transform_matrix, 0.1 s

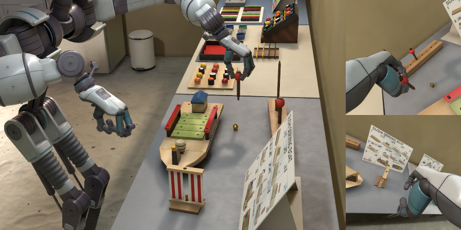R 528 -465 282, 1 0 -100, 98 -21 1, 16, tips 24 32 133, 26 84 135, 9 54 93. L 751 239 221, 1 -1 -100, -100 -1 -1, 22, tips 22 -35 153, 34 -77 155, 9 -78 154. Base. Camera 1179 -1624 1000, -33 83 -45, 94 34 -6
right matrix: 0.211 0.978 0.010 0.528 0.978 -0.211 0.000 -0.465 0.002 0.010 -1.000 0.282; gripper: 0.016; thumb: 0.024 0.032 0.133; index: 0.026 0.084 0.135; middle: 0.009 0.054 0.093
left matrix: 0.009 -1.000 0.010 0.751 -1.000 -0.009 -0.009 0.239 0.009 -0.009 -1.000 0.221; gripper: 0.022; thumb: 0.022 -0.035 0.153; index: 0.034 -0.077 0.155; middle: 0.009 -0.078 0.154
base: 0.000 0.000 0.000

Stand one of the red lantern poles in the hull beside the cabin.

right matrix: 0.211 0.977 0.010 0.528 0.978 -0.211 -0.002 -0.465 0.000 0.010 -1.000 0.283
left matrix: 0.140 -0.990 -0.004 0.696 -0.990 -0.140 0.001 0.247 -0.002 0.004 -1.000 0.214; gripper: 0.007; thumb: 0.023 -0.052 0.148; index: 0.032 -0.067 0.152; middle: 0.008 -0.071 0.151
